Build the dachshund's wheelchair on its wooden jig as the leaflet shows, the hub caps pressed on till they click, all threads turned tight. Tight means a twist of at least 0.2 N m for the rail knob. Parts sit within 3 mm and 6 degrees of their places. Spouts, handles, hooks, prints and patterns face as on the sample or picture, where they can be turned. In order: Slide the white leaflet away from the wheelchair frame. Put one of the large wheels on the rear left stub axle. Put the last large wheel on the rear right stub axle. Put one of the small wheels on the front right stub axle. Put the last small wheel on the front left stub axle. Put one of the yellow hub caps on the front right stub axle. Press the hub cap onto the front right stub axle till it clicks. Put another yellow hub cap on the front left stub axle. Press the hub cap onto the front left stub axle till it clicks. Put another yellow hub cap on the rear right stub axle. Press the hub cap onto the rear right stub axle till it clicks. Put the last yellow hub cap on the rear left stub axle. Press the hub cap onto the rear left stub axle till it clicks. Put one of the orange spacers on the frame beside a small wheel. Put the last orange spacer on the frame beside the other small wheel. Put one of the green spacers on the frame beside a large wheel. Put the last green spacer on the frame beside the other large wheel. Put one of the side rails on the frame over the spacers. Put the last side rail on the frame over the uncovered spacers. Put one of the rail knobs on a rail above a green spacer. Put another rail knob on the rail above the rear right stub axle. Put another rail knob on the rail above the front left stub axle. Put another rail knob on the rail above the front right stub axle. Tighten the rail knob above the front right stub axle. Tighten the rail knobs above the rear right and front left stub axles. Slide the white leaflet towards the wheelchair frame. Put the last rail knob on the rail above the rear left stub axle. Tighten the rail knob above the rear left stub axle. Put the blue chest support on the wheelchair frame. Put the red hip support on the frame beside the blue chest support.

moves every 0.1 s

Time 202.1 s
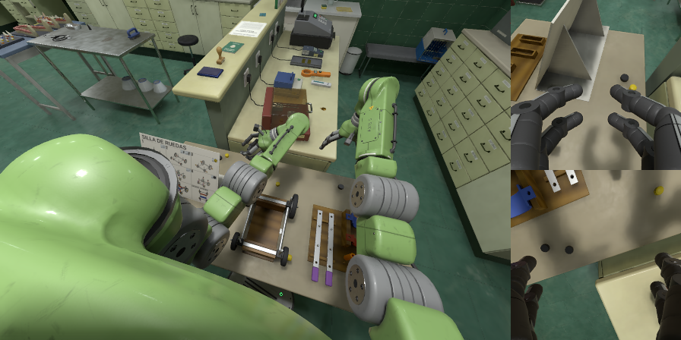C556 R589631362500600499418500557126t518426647i518574647m482574647r482426647e572585286 L492646376423564507510500600029t518523646i518477647m482477647r482523647e497601305 E530555

B520528500
B515521500
B509513500
B503506500
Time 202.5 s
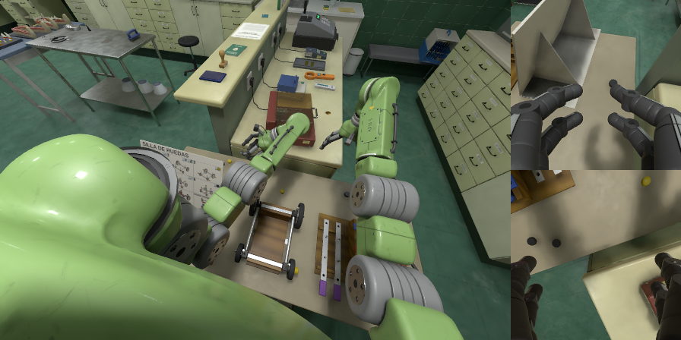C556 R589631362500600499418501557126t518426647i518574647m482574647r482426647e571585287 L493646376423564507510500600029t518523646i518477647m482477647r482523647e497601306 E530555

hold
hold
hold
hold
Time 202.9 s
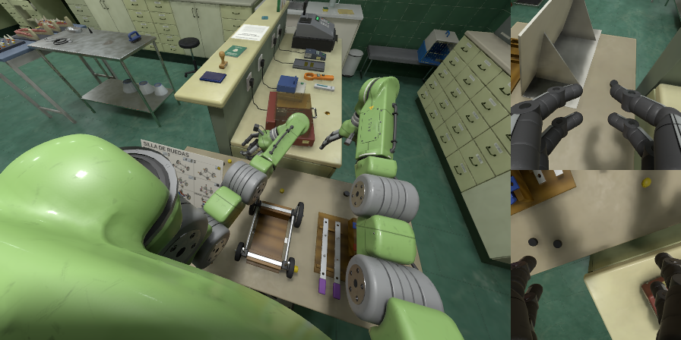C555 R589631363500600500418500557126t518426647i518574647m482574647r482426647e570585290 L492645378423564508510500600029t518523646i518477647m482477647r482523647e496601310 E530555

hold
hold
hold
hold
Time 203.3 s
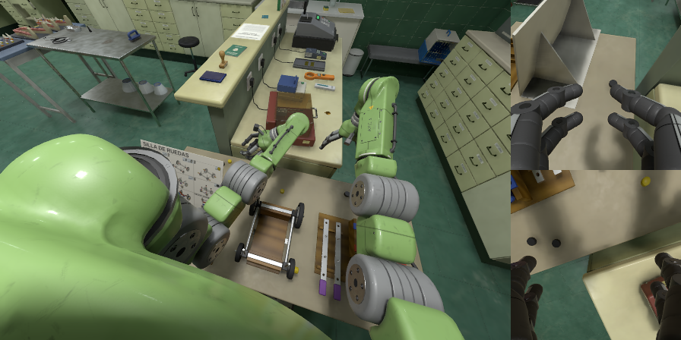C555 R589631363500600500418500557126t518426647i518574647m482574647r482426647e570585289 L492646377423564508510500600029t518523646i518477647m482477647r482523647e496601308 E530555

hold
L499501499504497499500t500502500i500498500m500498500r500502500
L497504501507494498500
L495506503510492496500
